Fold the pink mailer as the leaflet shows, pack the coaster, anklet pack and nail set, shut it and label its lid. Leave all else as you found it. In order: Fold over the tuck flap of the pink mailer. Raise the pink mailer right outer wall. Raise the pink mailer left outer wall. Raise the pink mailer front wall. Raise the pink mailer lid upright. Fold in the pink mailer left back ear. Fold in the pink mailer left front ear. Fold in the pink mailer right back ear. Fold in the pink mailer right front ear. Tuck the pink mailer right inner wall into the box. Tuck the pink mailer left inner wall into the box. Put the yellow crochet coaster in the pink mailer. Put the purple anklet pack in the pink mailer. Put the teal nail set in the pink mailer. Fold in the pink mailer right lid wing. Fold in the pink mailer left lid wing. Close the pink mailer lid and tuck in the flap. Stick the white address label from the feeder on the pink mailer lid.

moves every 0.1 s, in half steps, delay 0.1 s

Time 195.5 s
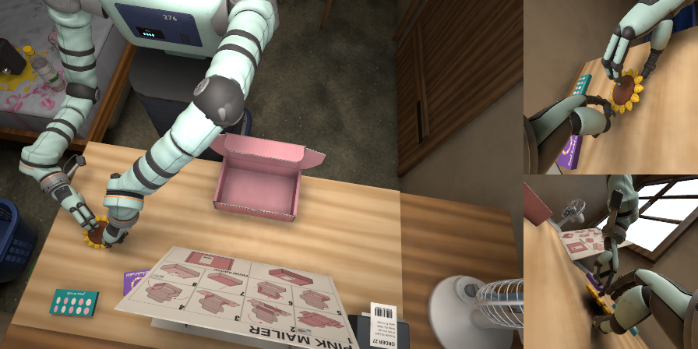C567 R398704298541577451549436441039t513514604i518566605m503565605e369705402 L420707292512599512567483572000t528434580i524407601m505466554e484619335

R516496485e494490479 Li501503501
R511496491 Li501503501
hold
hold
hold
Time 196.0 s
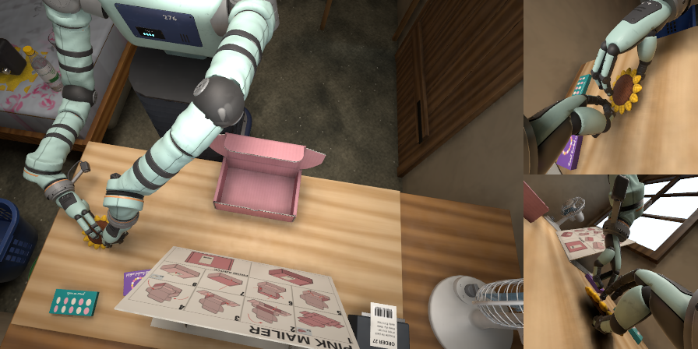C567 R401704294541577450549436441039t513514604i518566605m503565605e368703399 L420707292512599512567483572000t528434580i524407602m505466554e484619335

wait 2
R500498503t500505500i500495500m500495500 L502490503i501503501
R498498504 L502482503
R498498504t500505500i500495500m500495500 L507470502i500501500
R498496504t500504500i500495500m500495500 L516460500i499498500
Rt500503500i500495500m500495500 L532442498i499498499
